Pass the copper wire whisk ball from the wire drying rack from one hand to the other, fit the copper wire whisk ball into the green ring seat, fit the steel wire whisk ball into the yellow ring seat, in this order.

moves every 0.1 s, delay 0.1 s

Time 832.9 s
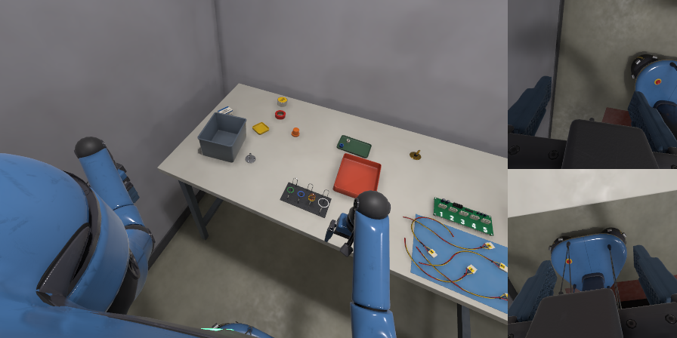C551 R566688325500600500591500458094e554653250 L379688372500600500591500459094e424643307

hold
B502501499
B506503497
B512505495
B517508492
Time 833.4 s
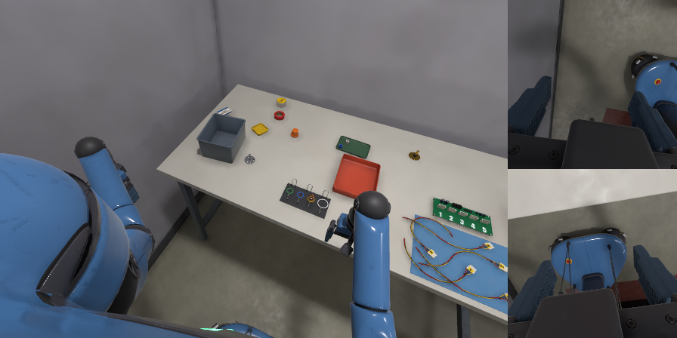C550 R566688326500600500591500458094e554653250 L379688373500600500591500459094e424643307

B522511490
B527513488
B531514486
B533515484
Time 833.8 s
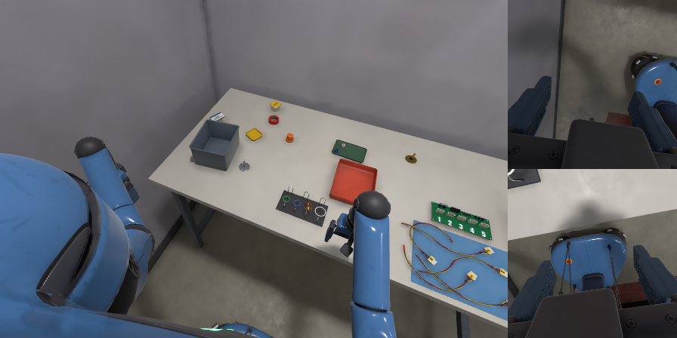C551 R566688326500600500591500458094e554653249 L379688372500600500591500459094e423643305

B534515484
B535516484
B535516484
B534515484
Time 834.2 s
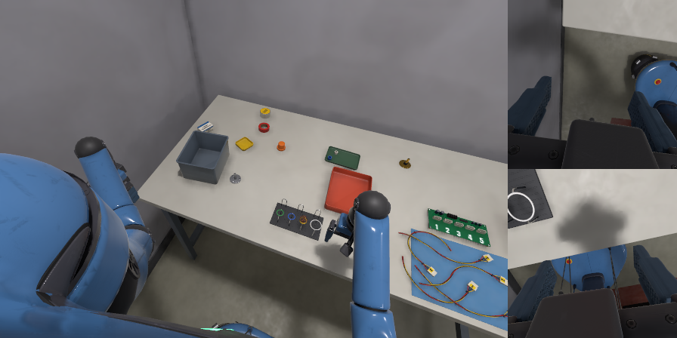C551 R566688325500600500591500458094e554653248 L379688372500600500591500459094e423643304

B531514486
B528513488
B523511489
R500499498 B518509491
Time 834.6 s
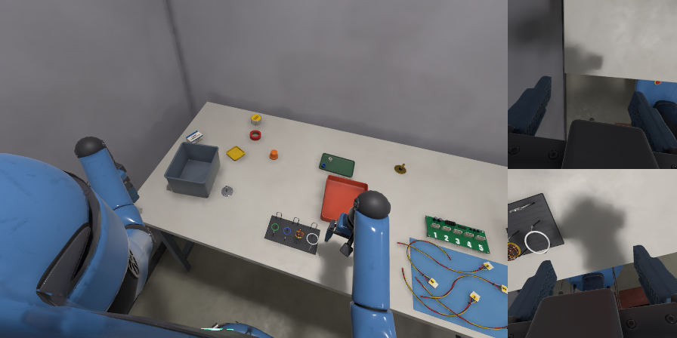C551 R566688325500600500591500458094e554653248 L379688372500600500591500459094e423643304

B513506494
B508503496
hold
hold
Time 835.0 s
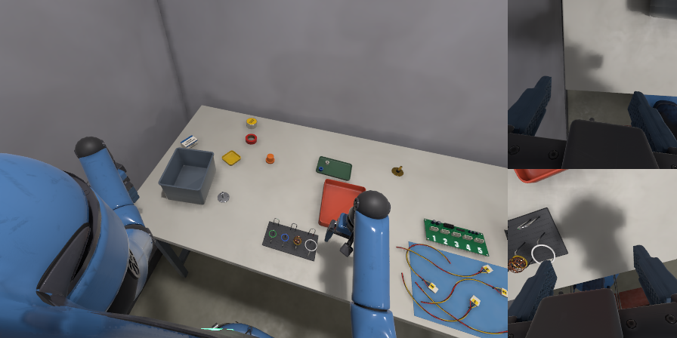C551 R566688325500600500591500458094e554653249 L379689372500600500591500459094e424643306

hold
hold
hold
hold
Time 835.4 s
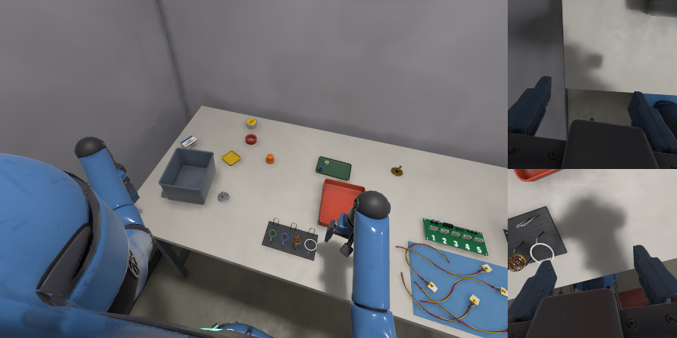C551 R566688326500600500591500458094e554653250 L379688372500600500591500459094e424643307

R499499502502501503460 L514500497501504499460
R497498502504503506460 L529500493501508497460
R496498503505505508460 L541500490501511496460
R496498504507505510500 L548500488502513495500
